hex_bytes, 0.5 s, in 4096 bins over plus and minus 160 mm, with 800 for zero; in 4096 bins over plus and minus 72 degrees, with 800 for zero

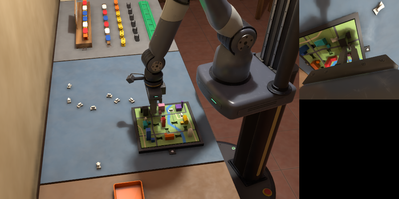R 9 881 990, 0 100 0, -15 0 99, 15. Base. Camera 1768, 0 64 76, 100 1 0

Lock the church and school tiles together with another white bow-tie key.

9FA9C75747FF80187CD6B800800800
